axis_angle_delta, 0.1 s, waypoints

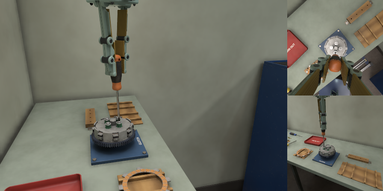R 777 -11 269, 1 0 -100, -14 -99 0, 31. Base. Camera 429 524 395, 42 -85 -32, -90 -44 0

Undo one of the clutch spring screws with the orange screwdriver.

position: 0.0 0.0 -0.2; rotation: 0.00 0.03 1.00 11.7; gripper: 2.1
base: 0.0 0.0 0.0
